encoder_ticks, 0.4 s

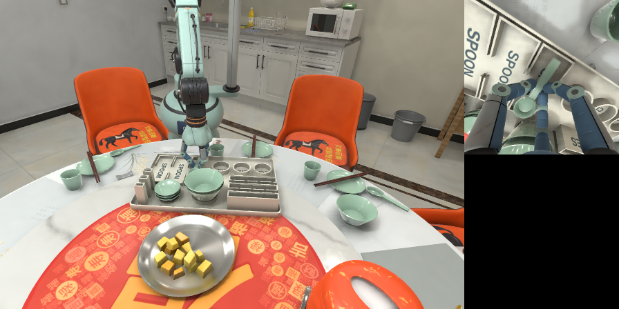R joints -3 28 102 -1 39 -76, 474 23 72, 1 0 -100, 19 98 0, 10, tips 0 -18 147, 7 7 144, -8 7 144. Torso joints 205. Base. Camera 1200 28 569, -83 12 -54, 13 99 2
2018,2364,3214,2038,2492,1188,10,0,-18,147,7,7,144,-8,7,144,205,0,0,2048

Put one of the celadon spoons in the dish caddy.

2018,2368,3214,2037,2488,1188,0,0,-10,143,3,0,141,-5,1,142,205,0,0,2048
